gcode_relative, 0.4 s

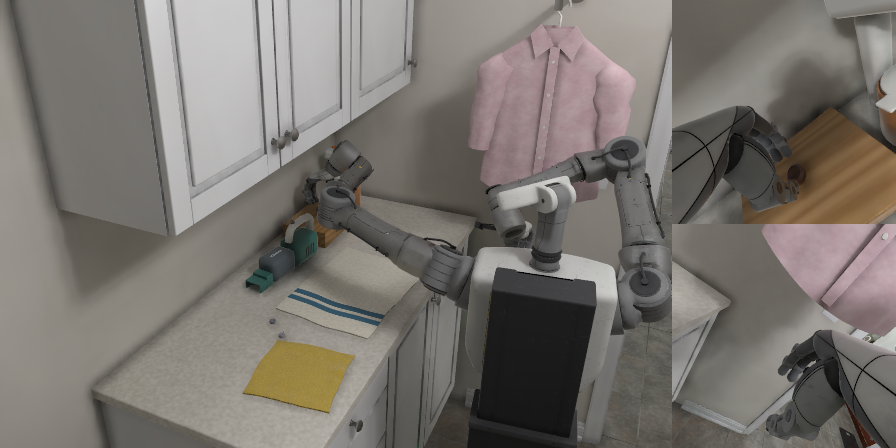R 451 81 121, 24 -6 -97, 94 -23 25, 54, tips 13 16 134, 25 86 135, 6 86 135, -11 86 131. L 638 761 112, 1 1 -100, -21 -98 -1, 32, tips 15 -28 133, 24 -75 135, 6 -78 135, -11 -81 132. Base. Camera -1303 48 1061, 85 29 -45, 32 -95 -1

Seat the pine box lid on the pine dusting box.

T1 G91 G1 X0.0 Y0.0 Z0.0 A0.0 B0.0 C0.0 S53.8
T2 G91 G1 X-10.1 Y-69.4 Z24.5 A0.0 B0.0 C0.0 S43.2
T2 M100 (thumb) -0.4 6.0 1.0
T2 M100 (index) 0.5 -4.6 0.5
T2 M100 (middle) 0.0 -2.2 0.4
